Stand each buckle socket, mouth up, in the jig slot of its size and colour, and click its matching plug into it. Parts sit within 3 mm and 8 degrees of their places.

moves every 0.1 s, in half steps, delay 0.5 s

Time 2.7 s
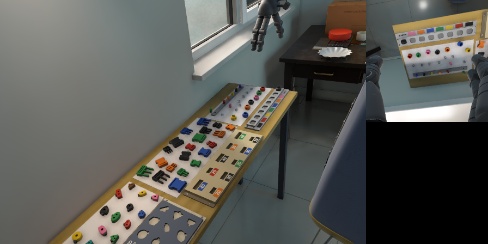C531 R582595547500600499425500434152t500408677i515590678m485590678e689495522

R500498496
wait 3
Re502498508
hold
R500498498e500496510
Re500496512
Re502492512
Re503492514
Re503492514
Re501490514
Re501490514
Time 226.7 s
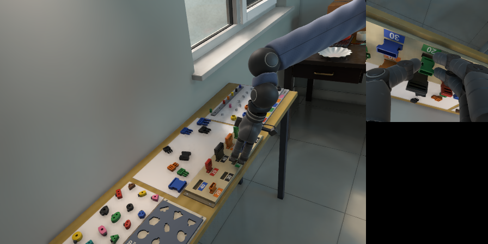C531 R526658438469593519468508406020t500478676i515520677m485523678e647556476

R500506496
R500506496
R500504496
hold
R502498498
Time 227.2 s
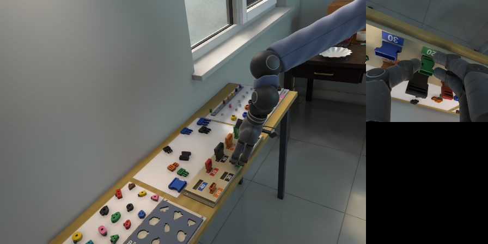C531 R527660439469593519467508406020t500478676i515520677m485523678e648556476

hold
hold
Rt500502500m500497499
R500494498t500501500m500499500
Rt500499500i500501500m500501500
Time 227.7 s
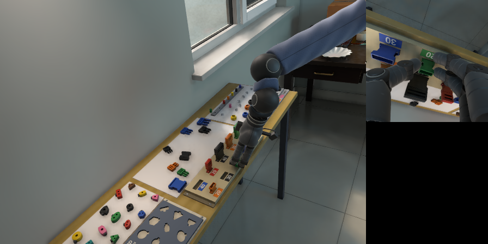C531 R527662438469593519467508406020t500478676i515520677m485523678e648557476

R500492496t500498500i500503500m500503500
R500486496t500497500
R494474498500504500500
R474460501492518500500t500498500i500502501m500500499
R450448502484534499500i500502501m500499500
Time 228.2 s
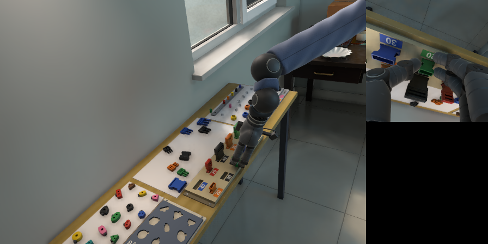C531 R527662439469593519467508406021t500478677i515520677m485523678e648557476

R424446505478554499500e410516497
R408452505474568497500i500502500
R396464508472576495500
R386482508472584495500
R378506509472592493500e355510471
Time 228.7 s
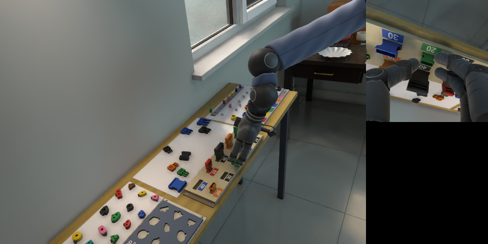C531 R525657439469593518462506408027t500475677i515522677m485526678e645556477

R374530507474596491500e347502464
R374546507478596489500e346490458
R380554505481592487500e346466458
R398546504488578488500e364454461
R430530505494556492500e405462470
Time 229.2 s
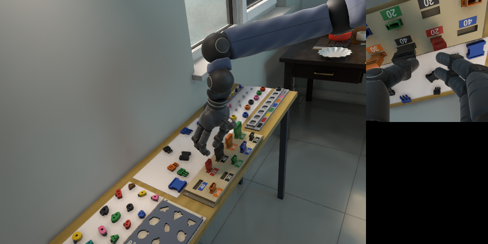C531 R499648441481598510415488449028t500474677i515525678m485525678e615560473

R462516501498532498500e445478480
R486504501500514500500
hold
hold
hold
